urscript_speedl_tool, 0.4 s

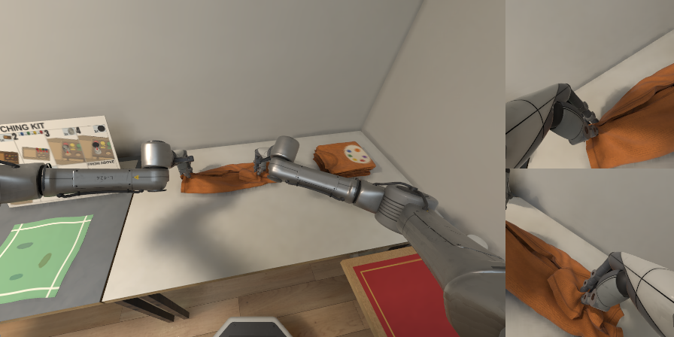R 25 605 566, -15 99 -2, -31 -3 95, 0, tips 17 41 135, 26 55 136, 7 57 136, -11 52 130. L -260 581 529, 10 99 2, 17 1 -99, 0, tips 17 -40 135, 25 -55 136, 7 -56 136, -11 -52 131. Base. Head 0 46. Camera 641, 0 72 69, 100 0 0

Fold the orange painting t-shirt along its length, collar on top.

speedl(in_tool([0.006, 0.001, 0.006, -0.01, 0.03, 0.00]), a=5) # right
rq_move(255) # right
set_thumb([0.000, 0.000, 0.000]) # right
set_index([0.000, 0.000, 0.000]) # right
set_middle([0.000, 0.000, 0.000]) # right
set_ring([0.000, 0.000, 0.000]) # right
speedl(in_tool([-0.009, 0.002, 0.003, 0.00, 0.00, 0.00]), a=5) # left
rq_move(255) # left
set_thumb([0.000, 0.000, 0.000]) # left
set_index([0.000, 0.000, 0.000]) # left
set_middle([0.000, 0.000, 0.000]) # left
set_ring([0.000, 0.000, 0.000]) # left
set_base([0.000, 0.000, 0.000])
set_head([0.00, 0.00])
